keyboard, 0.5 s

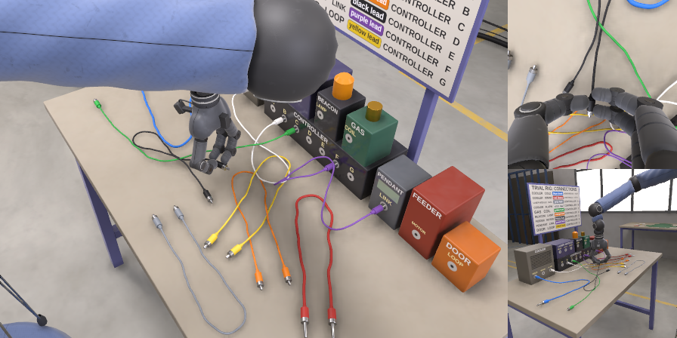R -86 809 837, 8 100 -3, 52 -1 86, 4, tips 0 -16 159, 15 8 160, -15 12 161. Base. Camera 874, 0 70 71, 100 0 0

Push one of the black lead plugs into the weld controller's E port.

> d105 r28 w3 q37 x4 thumb 0 4 -2 index 0 -3 -2 middle 0 -3 -3
